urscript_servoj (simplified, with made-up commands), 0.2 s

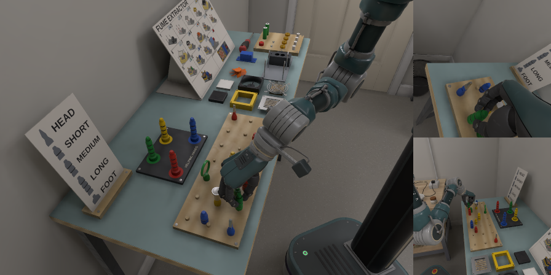R joints -2 13 -25 113 -8 -74 31, 452 -78 880, 0 -1 -100, 100 -4 0, 10, tips 15 35 124, 24 60 125, 5 60 125, -10 40 59, -21 40 53. Torso joints 840. Base. Camera 639 293 1487, -22 -69 -69, -93 36 -7
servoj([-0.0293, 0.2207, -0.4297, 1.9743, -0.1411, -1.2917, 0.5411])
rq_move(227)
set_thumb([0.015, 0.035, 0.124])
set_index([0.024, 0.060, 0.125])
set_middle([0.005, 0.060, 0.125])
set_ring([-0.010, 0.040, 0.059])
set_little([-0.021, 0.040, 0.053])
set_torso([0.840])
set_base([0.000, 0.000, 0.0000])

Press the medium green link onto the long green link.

servoj([0.0160, 0.2280, -0.4009, 2.0610, -0.0935, -1.4124, 0.5010])
rq_move(255)
set_thumb([0.016, 0.050, 0.119])
set_index([0.022, 0.053, 0.123])
set_middle([0.005, 0.052, 0.122])
set_ring([-0.010, 0.041, 0.057])
set_little([-0.021, 0.041, 0.051])
set_base([0.000, 0.000, 0.0001])
